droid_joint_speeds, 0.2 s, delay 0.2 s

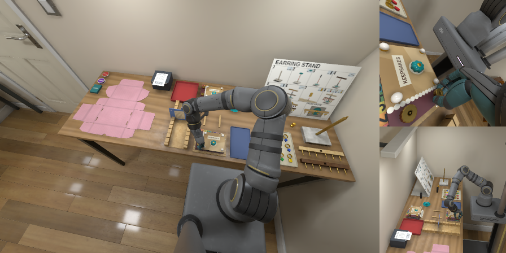R joints 11 56 55 107 -32 80 -144, 294 168 41, -1 0 -100, -90 -45 1, 14, tips 13 25 104, 18 52 106, 3 51 105. Torso joints 552. Base. Head 9 60. Camera 6 170 708, 50 8 -86, 16 -99 0

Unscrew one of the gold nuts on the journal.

[0.47, -0.12, -0.03, 0.17, 0.60, -0.57, 0.75, 0.79, 0.000, -0.016, 0.005, 0.000, 0.016, 0.003, 0.000, 0.006, 0.001, 0.000, 0.000, 0.000, 0.00, 0.00, 0.00]
